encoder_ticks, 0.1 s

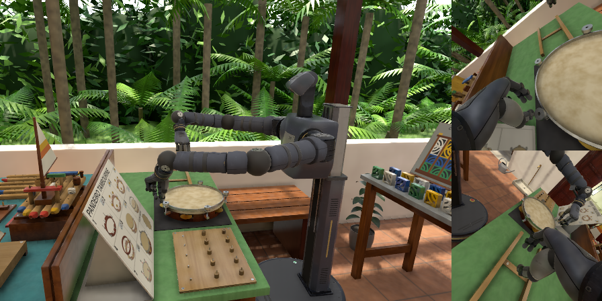R joints 86 41 -77 62 119 -91 -78, 591 -239 129, 0 0 -100, -20 98 0, 38, tips 15 20 124, 24 73 126, 6 73 126, -10 41 66, -22 39 59. L joints 88 28 -91 46 122 -62 -56, 705 174 78, 2 -5 -100, -42 91 -5, 21, tips 14 -31 123, 24 -66 125, 6 -68 125, -10 -41 62, -22 -40 56. Torso joints 604. Base. Camera 652 1300 581, -17 -95 -26, -99 17 4
3028,2514,1175,2758,3400,1010,1159,38,15,20,124,24,73,126,6,73,126,-10,41,66,-22,39,59,3044,2367,1016,2574,3439,1346,1407,21,14,-31,123,24,-66,125,6,-68,125,-10,-41,62,-22,-40,56,604,0,0,2048

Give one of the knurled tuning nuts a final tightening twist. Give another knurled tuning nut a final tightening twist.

3028,2514,1175,2758,3400,1010,1159,38,16,20,124,24,73,126,6,73,125,-10,41,65,-21,39,59,3058,2395,997,2636,3411,1391,1494,42,16,-14,124,24,-71,125,6,-71,125,-10,-40,63,-21,-40,58,604,0,0,2048
